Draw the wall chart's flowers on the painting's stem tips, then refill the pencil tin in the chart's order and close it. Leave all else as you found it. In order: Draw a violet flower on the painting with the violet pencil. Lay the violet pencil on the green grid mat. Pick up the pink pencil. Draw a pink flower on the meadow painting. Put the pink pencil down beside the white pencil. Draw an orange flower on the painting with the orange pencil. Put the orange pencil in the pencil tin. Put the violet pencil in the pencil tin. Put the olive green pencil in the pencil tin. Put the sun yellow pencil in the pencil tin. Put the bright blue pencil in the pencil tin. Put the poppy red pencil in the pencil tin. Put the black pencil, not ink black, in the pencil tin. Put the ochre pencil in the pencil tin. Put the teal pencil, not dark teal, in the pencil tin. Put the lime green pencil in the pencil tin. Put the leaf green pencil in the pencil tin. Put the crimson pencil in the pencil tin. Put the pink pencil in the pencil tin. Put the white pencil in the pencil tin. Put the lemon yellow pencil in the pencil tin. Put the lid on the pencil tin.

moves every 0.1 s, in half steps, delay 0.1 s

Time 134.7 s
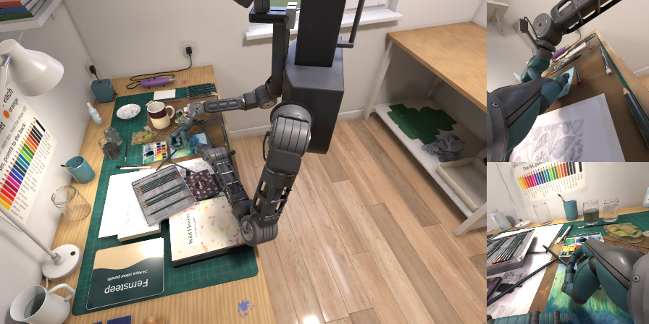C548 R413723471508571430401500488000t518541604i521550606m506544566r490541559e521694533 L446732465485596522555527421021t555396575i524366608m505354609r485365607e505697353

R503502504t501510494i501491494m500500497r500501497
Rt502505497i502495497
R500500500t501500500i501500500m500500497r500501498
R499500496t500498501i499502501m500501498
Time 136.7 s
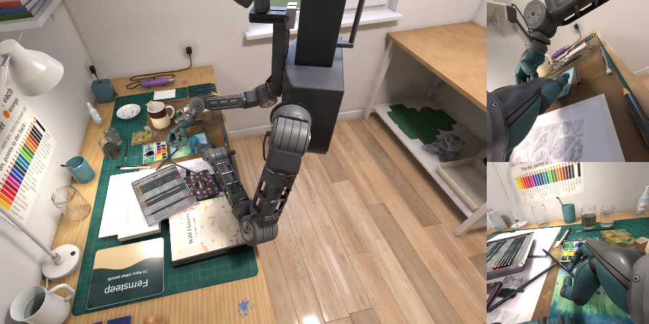C548 R412717471501578438400499497008t517531606i518563608m507544572r490541565e521693534 L446732465485596522555527421021t555396575i524366608m505354609r485365607e505697353

R497488494527522504500r500499502
R497490492527522504500t500501500
R495492493529522504500i500499500
R493492493529520502500
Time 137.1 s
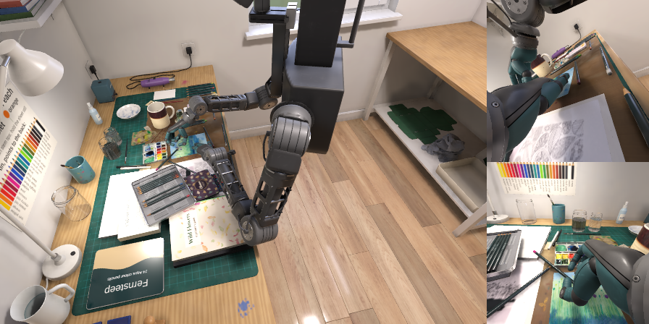C548 R411715471491588453401496511007t517531606i518563608m507543574r490540566e520695530 L446732465485596522555527421021t555396575i524366608m505354609r485365607e505697353

R493492495528522500500
R493494493528522500500e474494476
R493494491528520500500e465486485
R491496495530520497500e458478488
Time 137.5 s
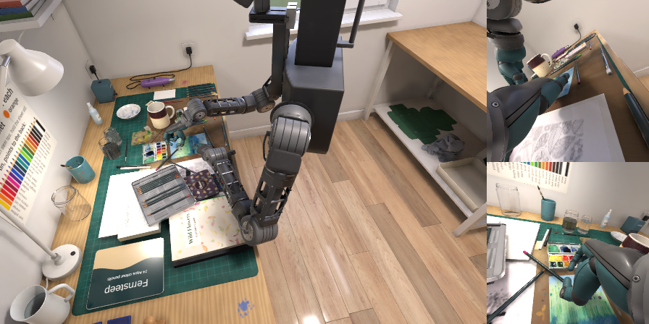C548 R409714471485595474404492526006t517531606i518563608m507543574r490540566e515693526 L446732465485596522555527421021t555396575i524366608m505354609r485365607e505697353

R493496495530520495500e458480478
R493500493528520496500
R493504493528520496500
R493510495524518496500
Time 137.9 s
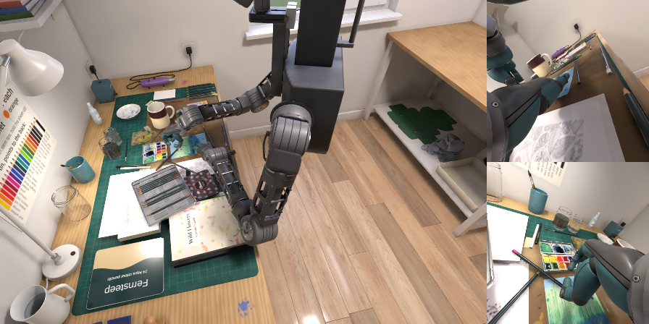C548 R407714470485599496408488538006t517531606i518563608m507543574r490540566e507690519 L446732465485596522555527421021t555396575i524366608m505354609r485365607e505697353

R495516495519514495500
R498524498512508496500
R500526498
R504520499
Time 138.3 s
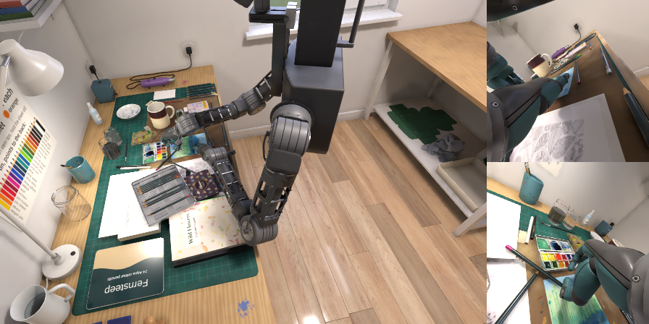C548 R406718470488599506411486543006t517531606i518562608m507543574r490540566e504689515 L446732465485596522555527421021t555396575i524366608m505354609r485365607e505697353

R504508499
hold
hold
hold
R502506502
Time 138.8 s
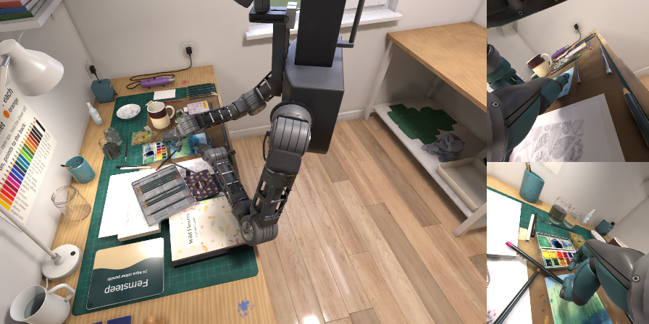C548 R406719470488599506411486543006t517531606i518562608m507543574r490540566e505689515 L446732465485596522555527421021t555396575i524366608m505354609r485365607e505697353

R503510504
R503512504
R503512504
R503512504
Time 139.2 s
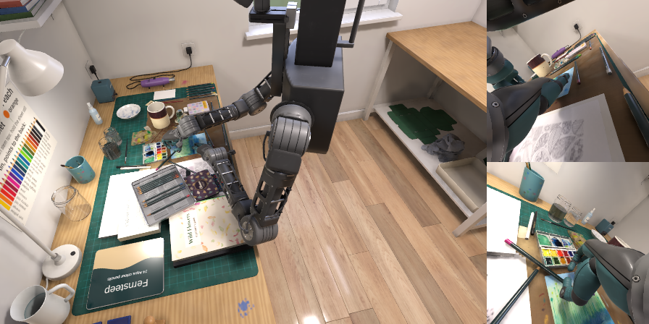C548 R406721471488599506411486543006t517531606i518562608m507543574r490540566e505690515 L446732465485596522555527421021t555396575i524366608m505354609r485365607e505697353

R503512504
R502510502
R502510502
R502512500
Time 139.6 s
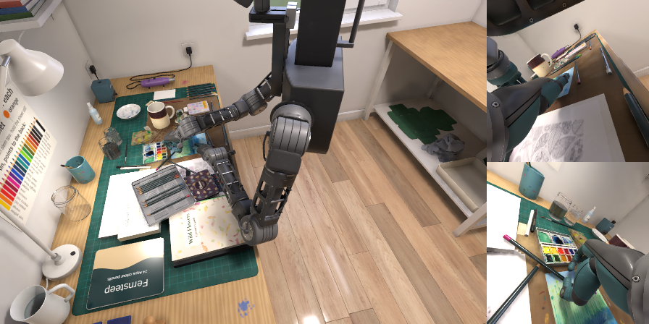C548 R406723472488599506411486543006t517531606i518562608m507543574r490540566e506690516 L446732465485596522555527421021t555396575i524366608m505354609r485365607e505697353

R502512500
R502512500
R502512500
R502512500
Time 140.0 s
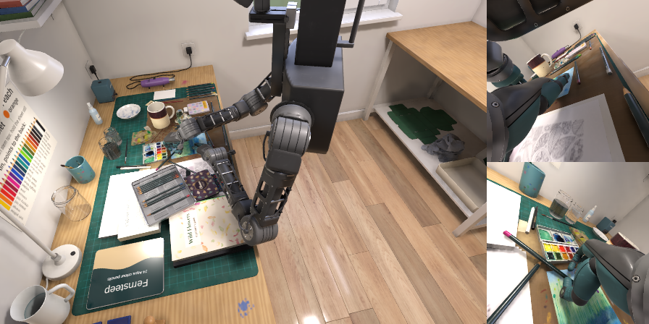C548 R406725472488599506411486543006t517531606i518562608m507543574r490540566e507690515 L446732465485596522555527421021t555396575i524366608m505354609r485365607e505697353

R502512498
R502512500
R502500500t501501501
hold
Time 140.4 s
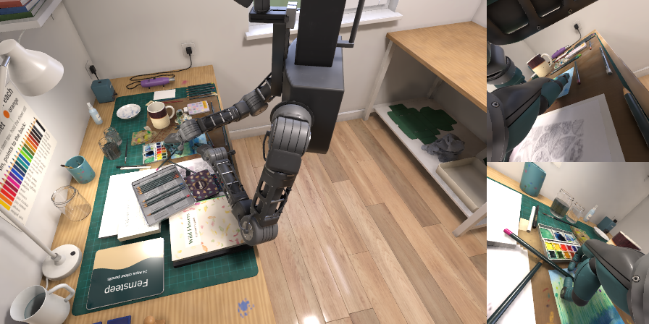C548 R406726472488599506411486543006t517532606i518562608m507543574r490540566e507690515 L446732465485596522555527421021t555396575i524366608m505354609r485365607e505697353

hold
hold
hold
hold
R506504499t500504500i500495500
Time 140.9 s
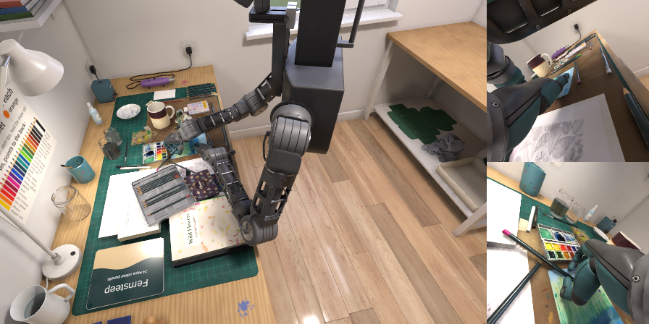C548 R406726472488599506411486543006t517532606i518562608m507543574r490540566e507690515 L446732465485596522555527421021t555396575i524366608m505354609r485365607e505697353

hold
R506504499i500495500
Ri501494500
Rt501502500
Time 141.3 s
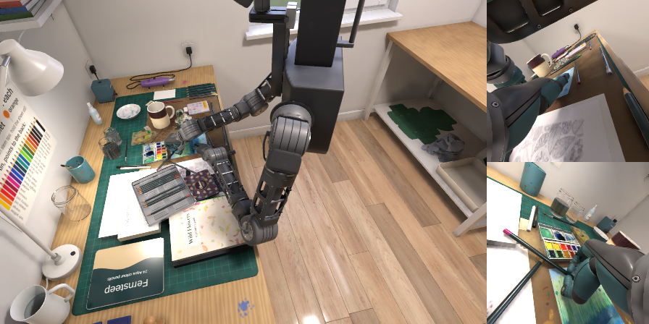C548 R406726472488599506411486543000t517536606i518557609m507543574r490540566e507691515 L446733465485596522555527421021t555396575i524366608m505354609r485365607e505697353

Rt500498500i500499499
Rt501506497i501493495m500500498r500500499
Rt502513493i503487491m500500497r500500497
Rt503517490i504483489m500500497
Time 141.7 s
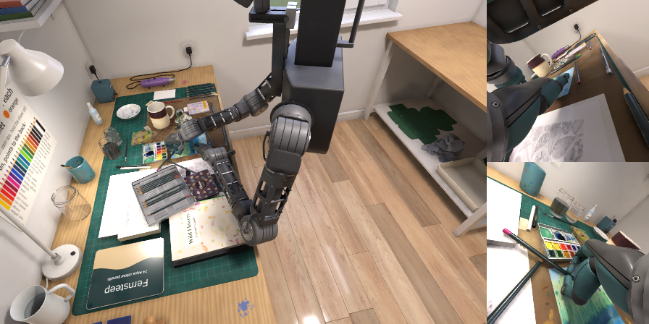C548 R406726472488599506411486543000t518537605i519554607m507543572r490540565e507691515 L446732465485596522555527421021t555396575i524366608m505354609r485365607e505697353

R502502498t502516491m500500497r500500497
R502502498492502503500m500500497r500500497
R504500499479502509500m500500497
R505500503470500515500m500500497r500500497
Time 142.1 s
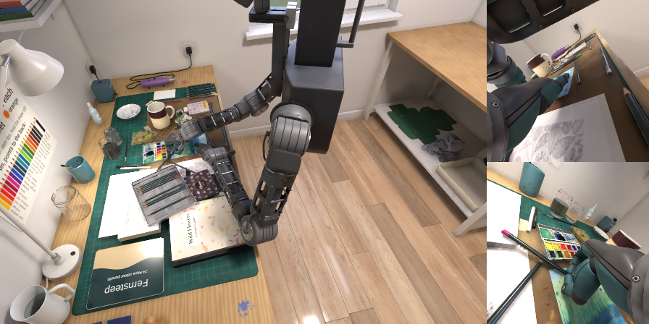C548 R406726472485599499412486545000t517537605i519553608m507544569r490540561e509692516 L446732465485596522555527421021t555396575i524366608m505354609r485365607e505697353

R505500503466500517500
R505500503466500517500m500500497r500501497
R505500503466500515500
R504494501472500513500m500500497r500501498
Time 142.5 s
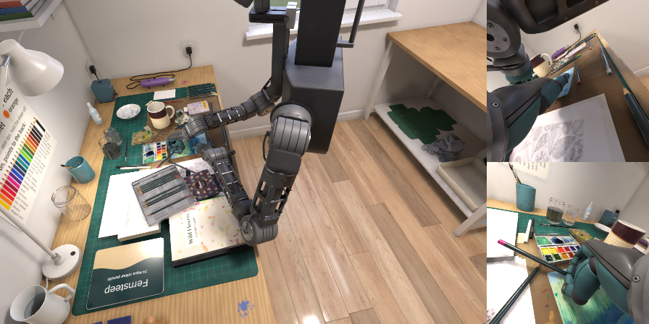C548 R406725471473593476413487548000t517537605i519553608m507544565r490541558e518696522 L446732465485596522555527421021t555396575i524366608m505354609r485365607e505697353

R502482502485498506500
R496472501490492502500
R490470504490484502500m500501499r500501499e489486530
R486472504486478500500
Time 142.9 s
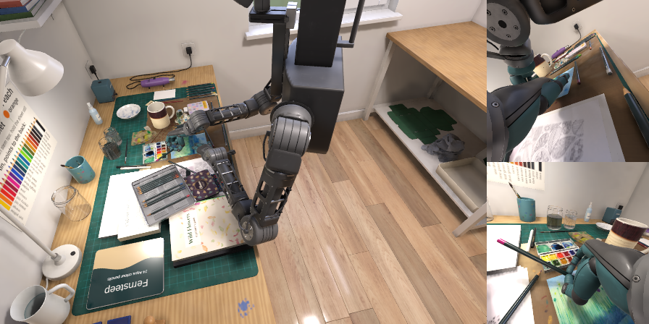C548 R405720472472589465411489544000t517538605i519553608m507544563r490542556e519695526 L446732465485596522555527421021t555396575i524366608m505354609r485365607e505697353

R483476505482472501500
R481482505482470499500
R481484507482470499500
R483486505482470499500
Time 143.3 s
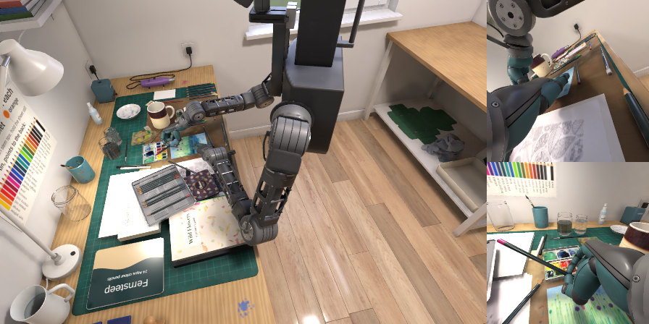C548 R401716472481584449403494525000t517538605i519553608m507545563r490543556e515690533 L446732465485596522555527421021t555396575i524366608m505354609r485365607e505697353

R483488505481470497500
R481488505481470495500
R481488505481470495500
R482490503483472497500
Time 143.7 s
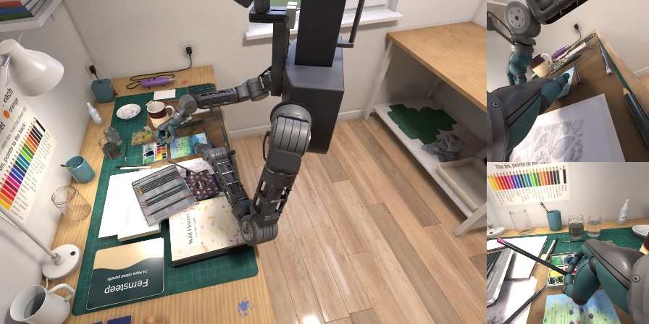C548 R398713473497577436400498503000t517538605i519553608m507545563r490543556e508684538 L446732465485596522555527421021t555396575i524366608m505354609r485365607e505697353

R484492502485476496500
R488494500487480496500
R494500501491486497500
R500504498
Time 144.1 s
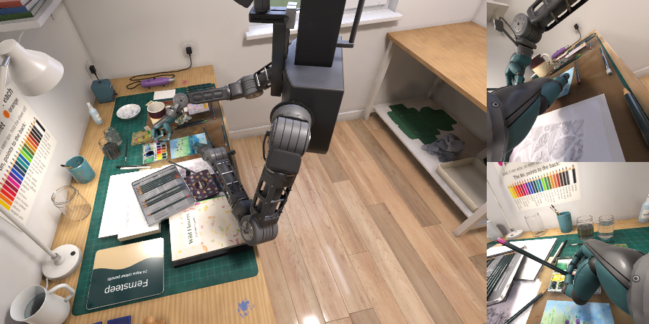C548 R395711473508571430401500488000t517538605i519553608m507545563r490543556e503680535 L446732465485596522555527421021t555396575i524366608m505354609r485365607e505697353

hold
hold
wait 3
R502504500
hold
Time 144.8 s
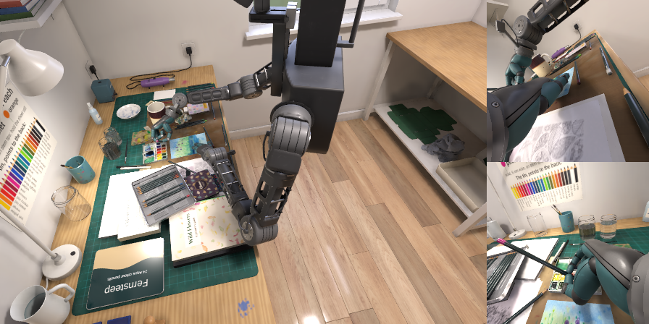C548 R395712473509571430401500488000t517538605i519553608m507545563r490543556e503680535 L446732465485596522555527421021t555396575i524366608m505354609r485365607e505697353

R502502500
hold
hold
R516504500
R532508497
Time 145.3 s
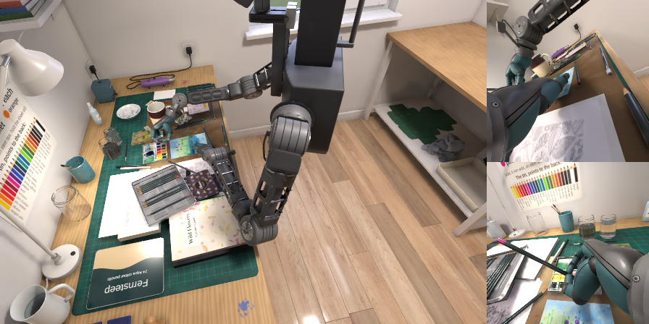C548 R397712473509571430401500488000t517538605i519553608m507545563r490543556e503681535 L446732465485596522555527421021t555396575i525366608m505354609r485365607e505697353

R554514496
R566516494e552520534
R570520495e554518534
R562520496498498500500
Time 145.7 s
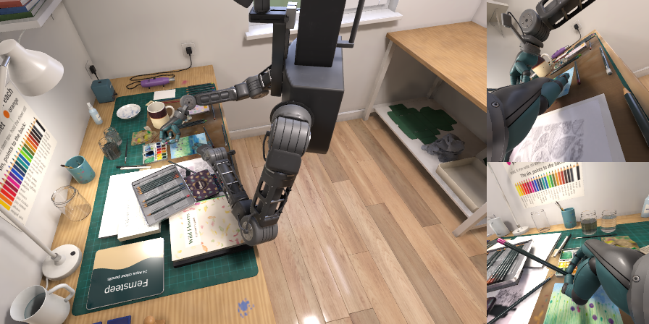C548 R408715472508571430401500488000t517538605i519553608m507545563r490543556e513685542 L446732465485596522555527421021t555396575i524366608m505354609r485365607e505697353

R542522496
R522520499
R508512499
R504506499500500498500
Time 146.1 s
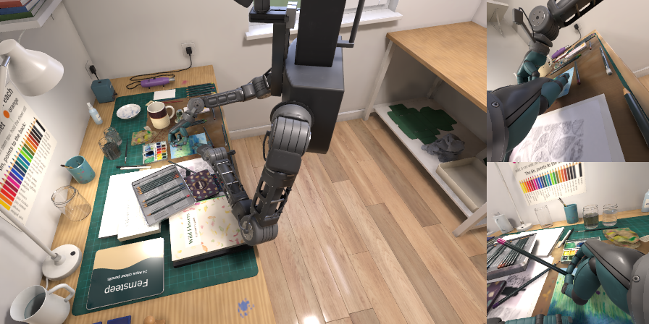C548 R414719472509571430401500487000t517538605i519553608m507545563r490543556e518687543 L446732465485596522555527421021t555396575i524366608m505354609r485365607e505697353

hold
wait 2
R502502498
R502504498
R502506498
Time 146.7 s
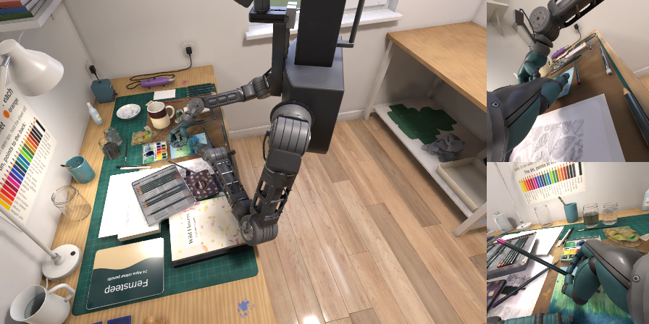C548 R414719472509571430401500488000t517538605i519553608m507545563r490543556e518687543 L446732465485596522555527421021t555396575i524366608m505354609r485365607e505697353

R504508497
R504506497
hold
R502502500
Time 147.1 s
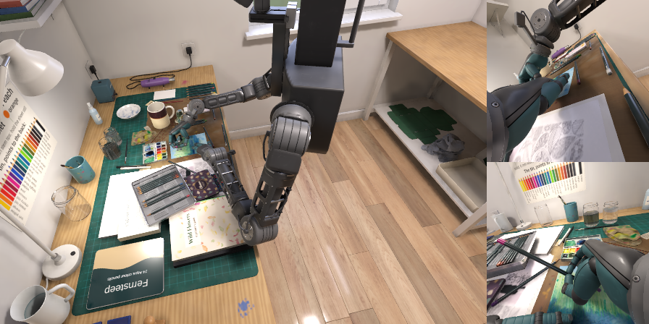C548 R414720471509571430401500488000t517538605i519553608m507545563r490543556e518687543 L446732465485596522555527421021t555396575i524366608m505354609r485365607e505697353

Rt504515491
R502504500
hold
hold
R502502498
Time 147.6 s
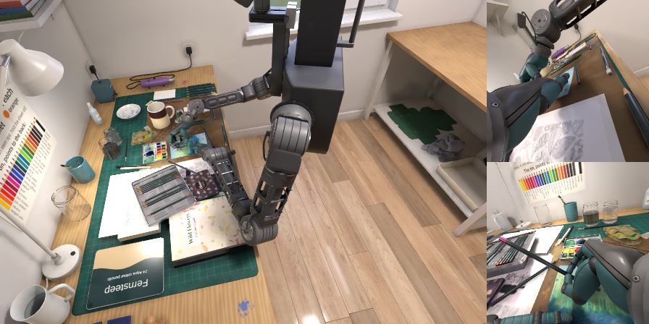C548 R414721471509571430401500488000t518537605i519553608m507545563r490543556e518687543 L446732465485596522555527421021t555396575i524366608m505354609r485365607e505697353

R502504498
hold
hold
R504502499
R502504500
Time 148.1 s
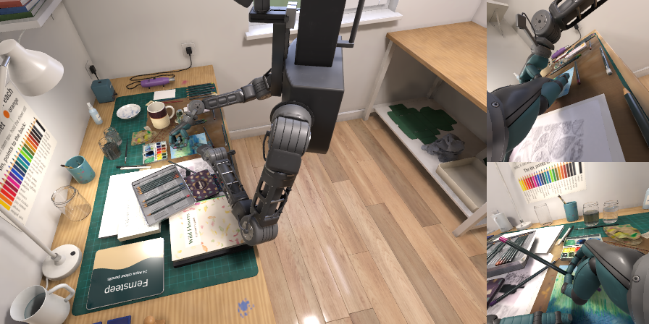C548 R414721471509571430401500487000t518537605i519553608m507545563r490543556e518687542 L446732465485596522555527421021t555396575i524366608m505354609r485365607e505697353

R502504500
hold
R502504500
hold
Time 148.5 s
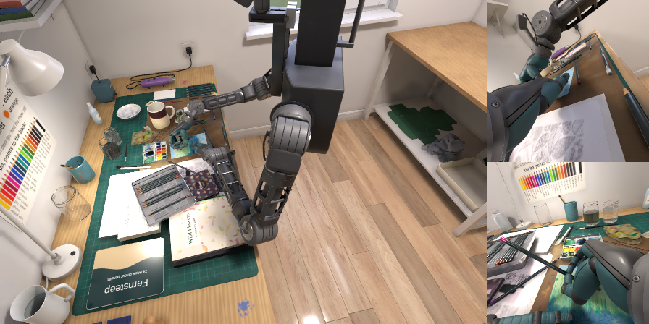C548 R414722471509571430401500488000t518537605i519553608m507545563r490543556e518687542 L446732465485596522555527421021t555396575i524366608m505354609r485365607e505697353

R502500500
hold
hold
hold
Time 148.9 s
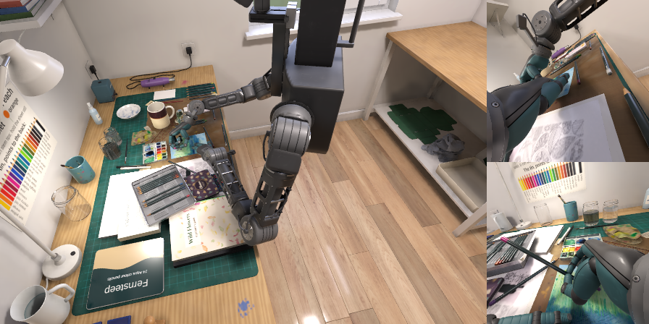C548 R414721471509571430401500488000t518537605i519553608m507545563r490543556e518687542 L446732465485596522555527421021t555396575i524366608m505354609r485365607e505697353

hold
hold
R502504500
R502506498
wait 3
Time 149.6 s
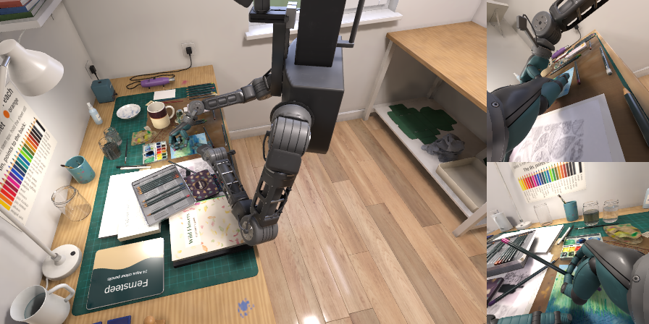C548 R413722471509571430401500488000t518537605i519553608m507545563r490543556e518688542 L446732465485596522555527421021t555396575i524366608m505354609r485365607e505697353

R504502501
hold
R502502502
R500502498
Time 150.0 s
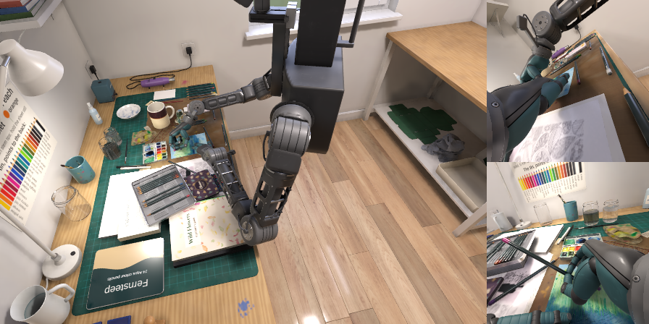C548 R414722472509571430401500488000t518537605i519553608m507545563r490543556e518687542 L446732465485596522555527421021t555396575i524366608m505354609r485365607e505697353

hold
hold
R504502497
R504502499
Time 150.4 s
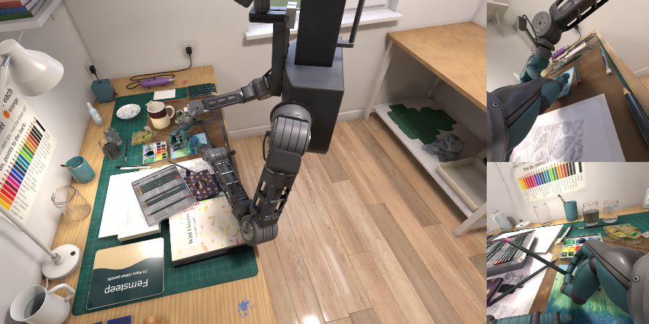C548 R413722471509571430401500488000t519537605i519553607m507545563r490543556e518687542 L446732465485596522555527421021t555396575i524366608m505354609r485365607e505697353

hold
hold
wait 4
R502502498
R500504498
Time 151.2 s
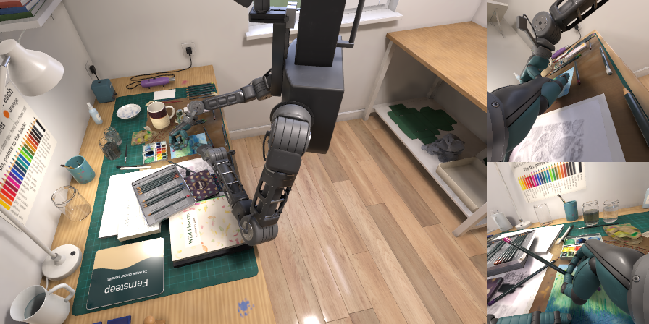C548 R413722471509571430401500488000t519537605i519553607m507545563r490543556e518688542 L446732465485596522555527421021t555396575i524366608m505354609r485365607e505697353

R499504496
hold
R504502499
hold
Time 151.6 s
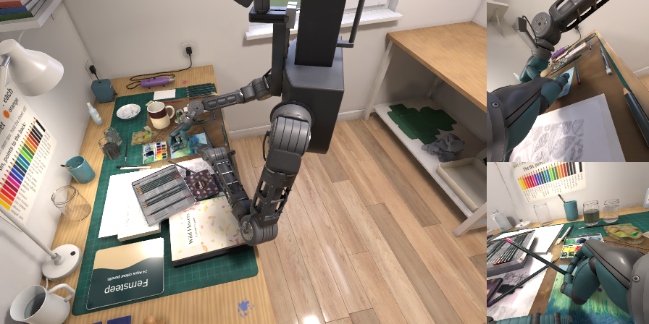C548 R413722471509571430401500488000t519537605i519553607m507545563r490543556e518688542 L446732465485596522555527421021t555396575i524366608m505354609r485365607e505697353

R502502502
hold
hold
R502502498
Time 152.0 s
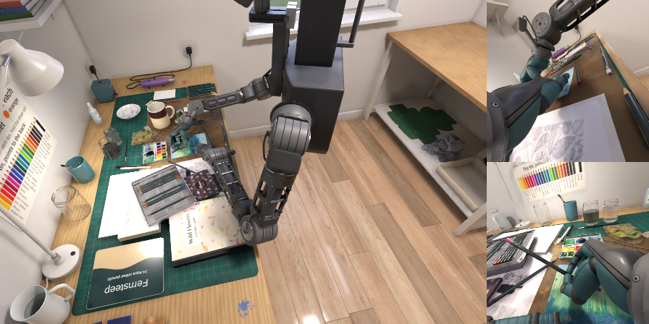C548 R413722471509571430401500488000t519537605i519553607m507545563r490543556e518687542 L446732465485596522555527421021t555396575i524366608m505354609r485365607e505697353

hold
R504502497
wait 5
R502502500t501515491
hold
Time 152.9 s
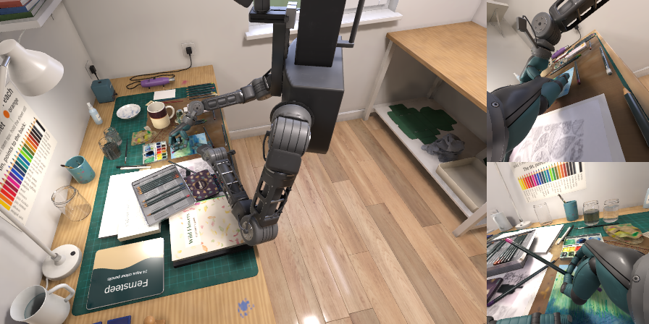C548 R413722471509571430401500488000t519537605i519553607m507545563r490543556e518688542 L446732465485596522555527421021t555396575i524366608m505354609r485365607e505697353

hold
hold
hold
R502502498
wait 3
R504502499
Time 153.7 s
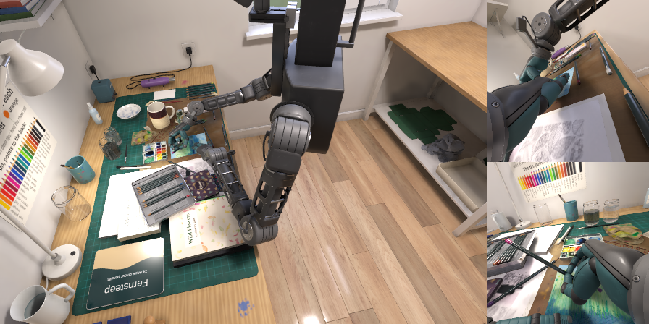C548 R413722471509571430401500488000t519537605i519553607m507545563r490543556e518688541 L446732465485596522555527421021t555396575i524366608m505354609r485365607e505697353

hold
R502504500
R500502500
R500502498
R502502498
R504502497
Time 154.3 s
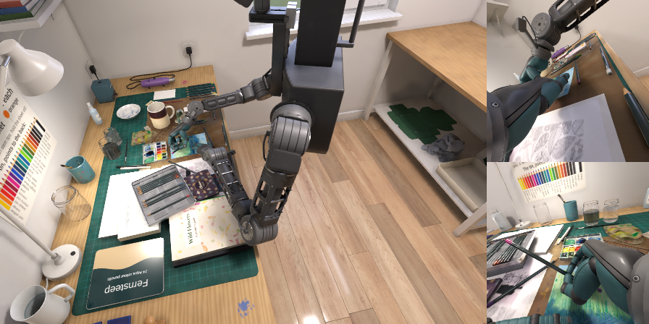C548 R413722471509571430401500488000t519537605i519553607m507545563r490543556e517688541 L446732465485596522555527421021t555396575i524366608m505354609r485365607e505697353

hold
hold
R504502501
hold
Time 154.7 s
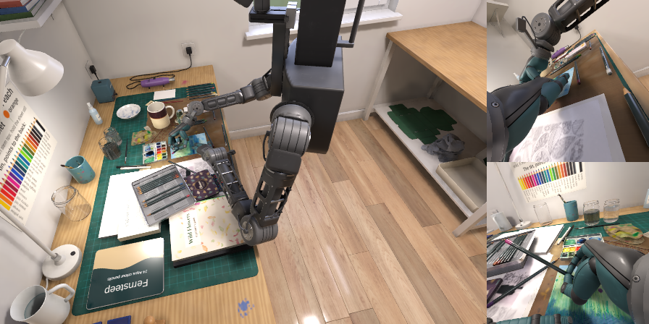C548 R413722471509571430401500488000t519537605i519553607m507545563r490543556e518688541 L446732465485596522555527421021t555396575i524366608m505354609r485365607e505697353

hold
hold
hold
R502504498
hold
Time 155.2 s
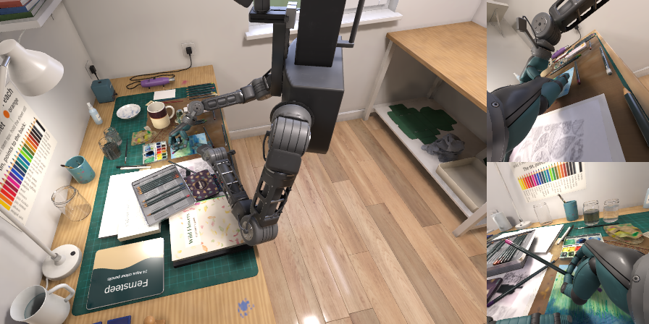C548 R413722471509571430401500488000t519537605i519553607m507545563r490543556e518688541 L446732465485596522555527421021t555396575i524366608m505354609r485365607e505697353

R501502496
R504502497
hold
hold
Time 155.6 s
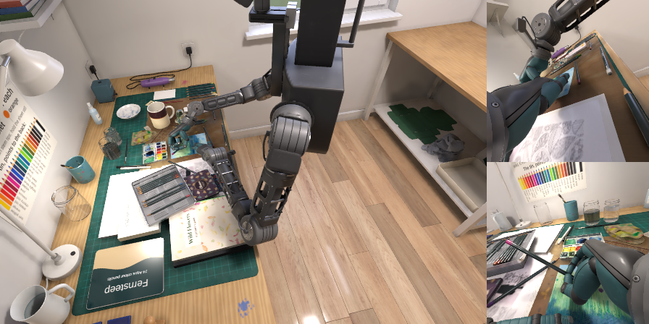C548 R413722470509571430401500487000t519537605i519553607m507545563r490543556e518688541 L446732465485596522555527421021t555396575i524366608m505354609r485365607e505697353

R502502502
Rt500515490
R500502502
R500502500
R502502498
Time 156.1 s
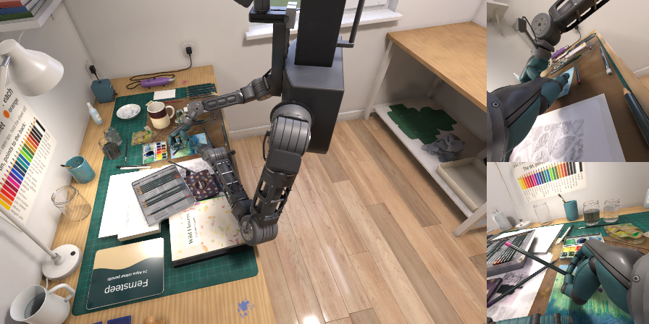C548 R413722471509571430401500488000t518537605i519553607m507545563r490543556e517688541 L446732465485596522555527421021t555396575i524366608m505354609r485365607e505697353

hold
hold
R504502499
hold
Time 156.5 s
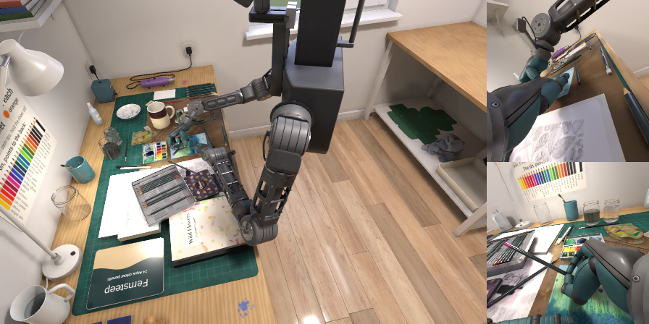C548 R413722470509571430401500488000t518537605i519553607m507545563r490543556e517688541 L446732465485596522555527421021t555396575i524366608m505354609r485365607e505697353

hold
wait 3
R504504501
hold
hold
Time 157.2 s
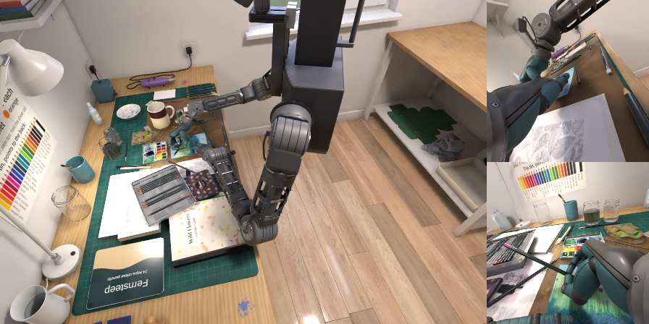C548 R413723471509571430401500488000t518537605i519553607m507545563r490543556e518688541 L446732465485596522555527421021t555396575i524366608m505354609r485365607e505697353

hold
R504502499
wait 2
R502502502
R500502500
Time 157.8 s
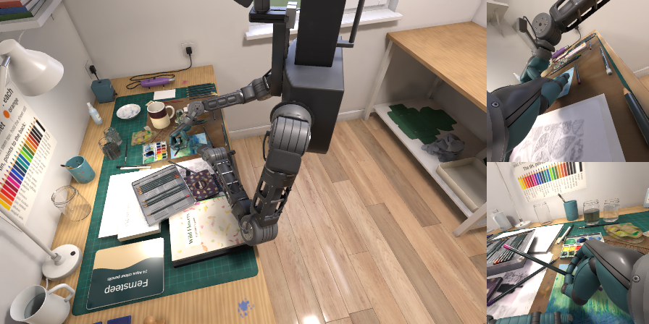C548 R413723471509571430401500488000t518537605i519553607m507545563r490543556e518688541 L446732465485596522555527421021t555396575i524366608m505354609r485365607e505697353

hold
R501502496
R504502497
hold
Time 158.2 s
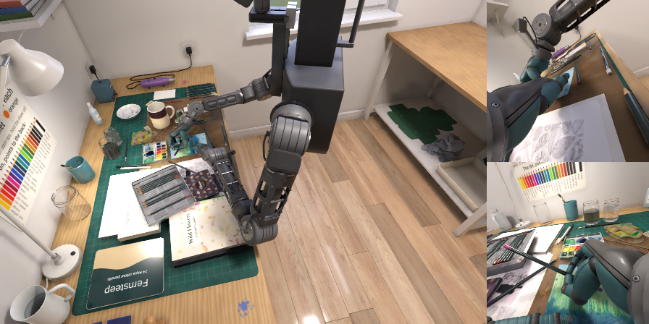C548 R413723471509571430401500488000t518537605i519553607m507545563r490543556e518688541 L446732465485596522555527421021t555396575i524366608m505354609r485365607e505697353

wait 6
R504502499
R506504497
hold
hold
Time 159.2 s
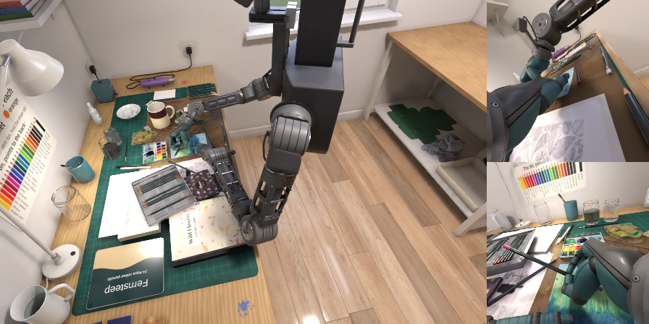C548 R413723470509571430401500488000t517537605i519553607m507545563r490543556e518688541 L446732465485596522555527421021t555396575i524366608m505354609r485365607e505697353

hold
R504502499
hold
R502502502
